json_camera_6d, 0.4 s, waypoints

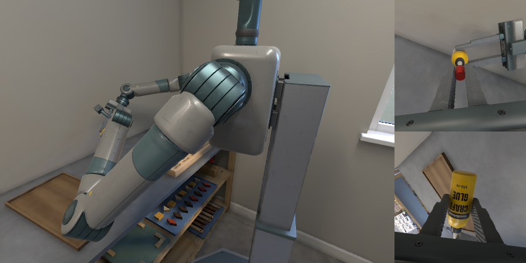R -475 3 1050, -33 89 -33, 78 45 43, 41. L -414 -9 947, -53 12 84, 39 -85 36, 17. Base. Camera 614, 2 -92 -40
{"right": {"position": [-0.475, 0.003, 1.050], "rotation": [-0.528, 0.120, 0.841, 0.784, 0.448, 0.429], "gripper": 0.041}, "left": {"position": [-0.414, -0.009, 0.947], "rotation": [-0.758, -0.514, -0.401, 0.386, -0.850, 0.360], "gripper": 0.017}, "base": [0.000, 0.000, 0.000]}

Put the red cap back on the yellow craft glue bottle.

{"right": {"position": [-0.474, 0.002, 1.052], "rotation": [-0.529, 0.120, 0.840, 0.783, 0.451, 0.428], "gripper": 0.032}, "left": {"position": [-0.412, -0.010, 0.948], "rotation": [-0.757, -0.516, -0.401, 0.386, -0.848, 0.363], "gripper": 0.007}, "base": [0.000, 0.000, 0.000]}
